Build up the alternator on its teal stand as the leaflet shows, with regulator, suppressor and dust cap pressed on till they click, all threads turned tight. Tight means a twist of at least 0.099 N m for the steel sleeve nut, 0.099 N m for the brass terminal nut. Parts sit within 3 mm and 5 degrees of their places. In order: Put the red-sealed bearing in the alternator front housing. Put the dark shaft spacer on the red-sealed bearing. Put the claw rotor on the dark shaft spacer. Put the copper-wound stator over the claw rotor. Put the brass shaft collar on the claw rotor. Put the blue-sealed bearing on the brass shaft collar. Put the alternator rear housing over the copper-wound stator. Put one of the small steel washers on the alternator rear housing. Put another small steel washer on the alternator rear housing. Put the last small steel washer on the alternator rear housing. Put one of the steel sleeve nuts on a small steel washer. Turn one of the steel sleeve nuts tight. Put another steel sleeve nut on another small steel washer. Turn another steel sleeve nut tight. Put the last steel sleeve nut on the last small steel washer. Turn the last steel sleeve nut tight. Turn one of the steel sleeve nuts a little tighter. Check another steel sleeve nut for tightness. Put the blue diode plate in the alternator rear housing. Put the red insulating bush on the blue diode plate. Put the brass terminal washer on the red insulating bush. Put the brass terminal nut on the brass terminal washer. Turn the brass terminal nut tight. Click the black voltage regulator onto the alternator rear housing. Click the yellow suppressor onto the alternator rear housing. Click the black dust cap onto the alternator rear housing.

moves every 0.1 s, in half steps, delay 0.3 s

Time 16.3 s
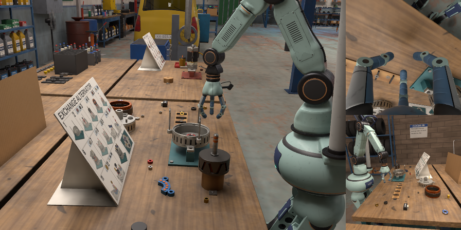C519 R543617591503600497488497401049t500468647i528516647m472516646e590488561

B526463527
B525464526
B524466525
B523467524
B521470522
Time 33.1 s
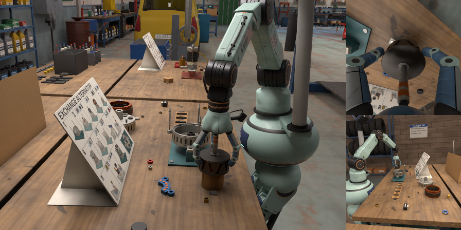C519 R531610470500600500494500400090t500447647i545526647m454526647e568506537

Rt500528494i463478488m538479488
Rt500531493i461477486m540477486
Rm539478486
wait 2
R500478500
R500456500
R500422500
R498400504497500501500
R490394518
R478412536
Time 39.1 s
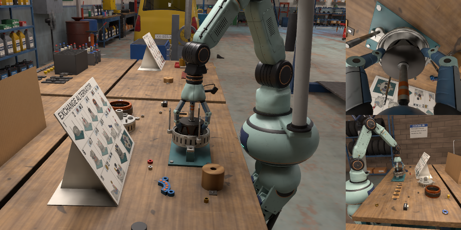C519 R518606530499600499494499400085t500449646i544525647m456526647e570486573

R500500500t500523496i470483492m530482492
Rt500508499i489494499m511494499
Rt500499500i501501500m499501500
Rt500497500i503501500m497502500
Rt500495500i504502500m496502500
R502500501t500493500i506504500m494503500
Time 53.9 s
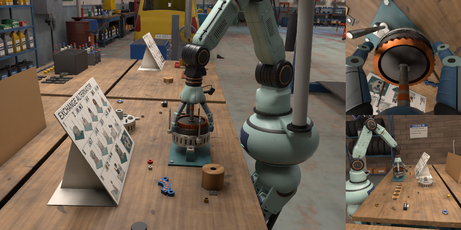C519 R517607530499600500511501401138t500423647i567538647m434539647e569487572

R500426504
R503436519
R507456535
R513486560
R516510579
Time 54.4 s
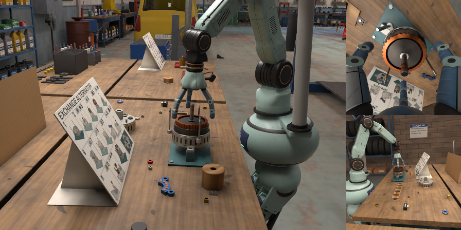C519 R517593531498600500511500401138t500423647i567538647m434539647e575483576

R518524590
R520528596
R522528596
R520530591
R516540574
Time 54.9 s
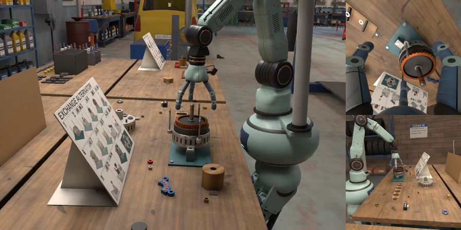C519 R521593550499600500511500401138t500423647i567538647m434539647e583479585

R510550552
R503548528
R502538512
R501520503
R502506501502500501500
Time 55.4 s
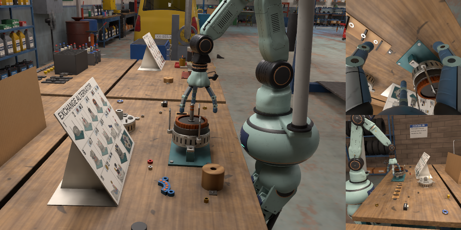C519 R525604570499600500511500401138t500423647i567538647m434539647e585478590

R501500498
hold
hold
Rt500499500i501501500m499500500
Rt500497500i502502500m498501500
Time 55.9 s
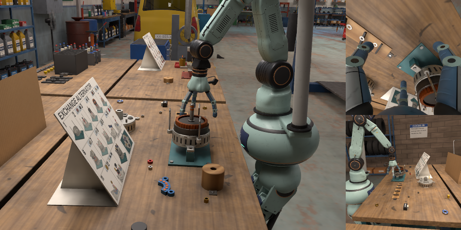C519 R525607570499600501511501401138t500423647i567538647m434539647e582479589

Rt500496500i503502500m496501500
Rt500496500i503502500m497501500
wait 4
R501502509t500506500i495497500m505497500
R503504519t500512500i490494500m510494500
R505504528t500511499i491495499m509495499
R508504536500502500500t500509499i491495499m508495499
R510508543t500506500i491495500m509495500
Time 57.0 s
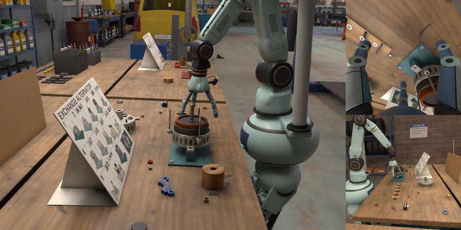C519 R525607571499600501511501401142t500419647i570540647m431540647e582479589

R510510548500502500500t500505500i490494500m510494500
R510508552500504500500t500506500i490494500m510494500
R512508558t500507500i490494500m510495500
R512510559503502499500t500508500i490494500m510494500
R512510559503504499500t500508500i490494499m510494499
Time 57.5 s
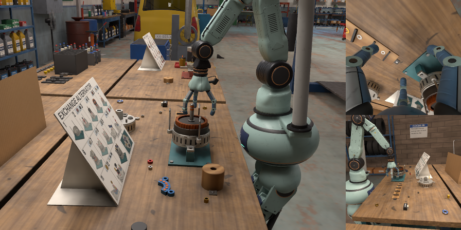C519 R527609581498600500510500401110t500435647i554531647m447531647e583479591

R512510559t500508500i490494495m510494495
R512510558502502501500t500509500i490494490m510494490
R514510558502504501500t500509500i489494488m511494488
R514510558t500512494i490495491m510495491
R512510559501502498500t500512490i496498495m503498495
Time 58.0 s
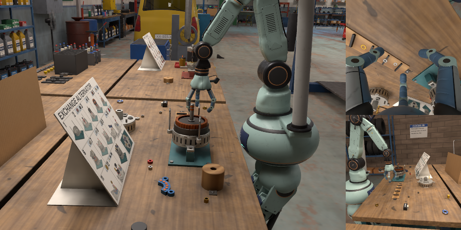C519 R531612597499600500507500400078t500447647i538522645m462522645e583479595

R512510559501504498500t500512488i497499498m502499498
R512510559t500511492i498499500m502498500
R512510559502502501500t500507498i497498499m503498499
R512510558502504501500t500504502i489493495m511494495
R512510558t500496502i499499500m501500500
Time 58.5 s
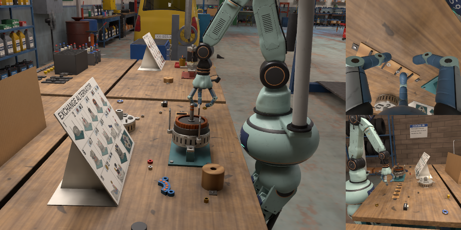C519 R534614613499600500504500400047t500465637i526515632m474515633e582479599

R512508559503502499500t500499497
R512508559503504499500t500502497
R512510558
R512510558501502498500
R512510558501502498500
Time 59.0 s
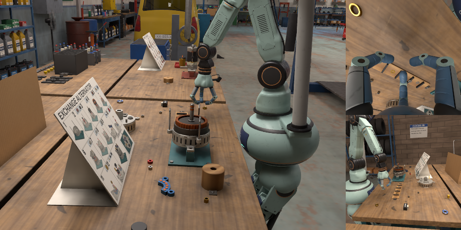C519 R537617629499600500502500400037t500469635i521512632m479512632e579481605

R512510559502504501500
R512510558502504501500
R512508558
R512508558501502498500
R511510555501504498500
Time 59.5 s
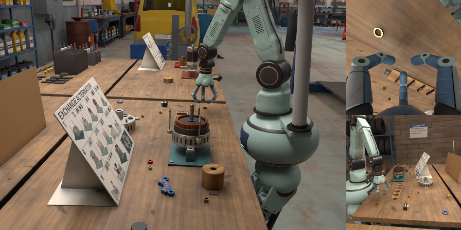C519 R541620645499600500499500400038t500473633i523513632m477514633e576483613

R510512548
R508512538
R506518527502502501500
R504522517
R501522509500502500500
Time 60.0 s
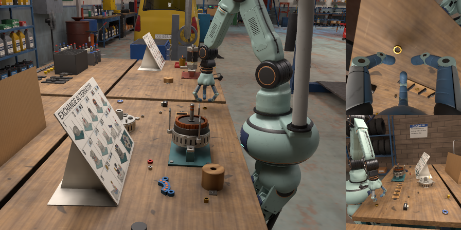C519 R544623660500600500496500400038t500473633i523513632m477514633e573487622

R500518504
hold
R501502498
hold
hold
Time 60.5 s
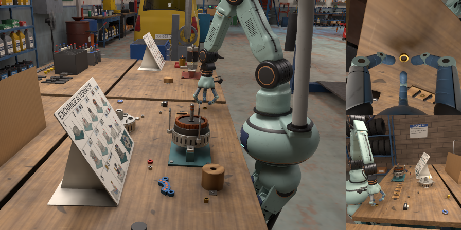C519 R545628664500600500495500400038t500473633i523513632m477514633e571490627

hold
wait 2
R500516500501500498500
R498530499
R498534499
R500526500
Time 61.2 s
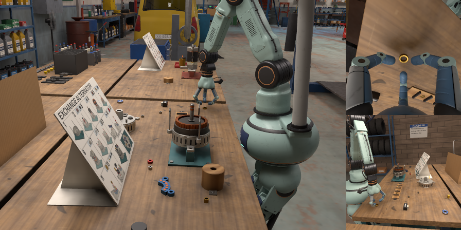C519 R545628664500600500495500400038t500473633i523513632m477514633e571490627

R500516500
hold
hold
Rt500506500i496498500m504497500
hold
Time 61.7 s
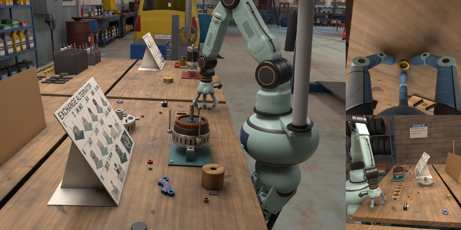C519 R545635664500600500495500400038t500473633i523513632m477514632e567494631

Rt500505500i496498500
Rt500503500i496498500m504498500
Rt500502500m504498500
Rt500503500i496498500
Rt500503500i496498500m504498500
Rt500503500
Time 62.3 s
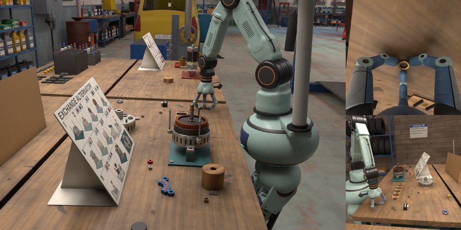C519 R545635664500600500495500400026t500479632i518511632m481511632e567494631

Rt500500499i498499499m502499499
Rt500504497i493496495m507496495
Rt500508495i489493492m511493492
R500500500t500509495i488493492m512493492
Rt500508495
hold
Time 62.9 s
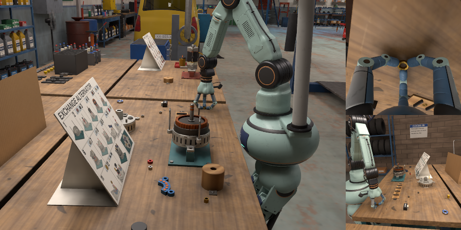C519 R545635664500600500495500400019t500482632i515509632m485509632e567494631

hold
hold
R499480493
R497460481
R492456453500498500500
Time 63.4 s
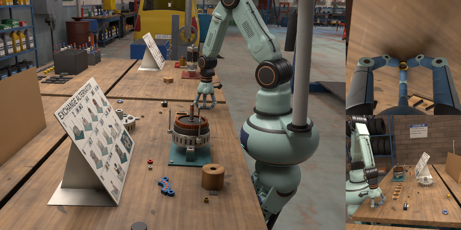C519 R545635664500600500495500400018t500483631i514508631m485508631e567494631

R486462426500496500500
R481462407500496500500
R480460400500496500500
R480460395498496499500
R480462395
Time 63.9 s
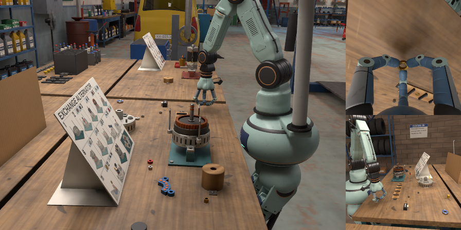C519 R543626654500600501496501400018t500483631i514508631m485508631e571487621

R478462395497496501500
R479462397497496501500
R480460395498496499500
R480460395
R478460395496496500500
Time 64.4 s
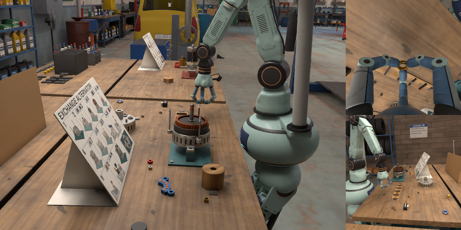C519 R537616627500600502499502400018t500483631i514508631m485508631e580480603

R478460395496496500500
R479460397496496500500
R479460397
R478460395498496499500
R478460395498496499500
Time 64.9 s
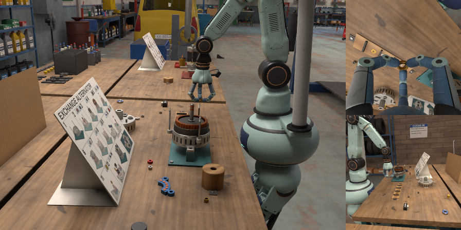C519 R531605599500600502503502400018t500483631i514508631m485508631e590477595

R478460395496496498500
R478460395496496498500
R476460394
R478460395497496501500
R478460395
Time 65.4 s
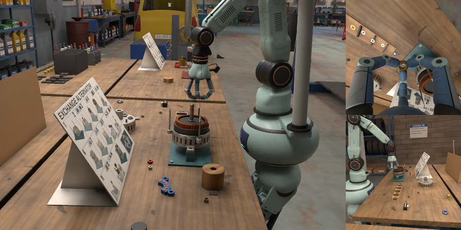C519 R526594571500600502506502400018t500483631i514508631m485508631e591477592

R477460397498496499500
R479468406
R484478421498496499500
R490500448
R494520473498498499500
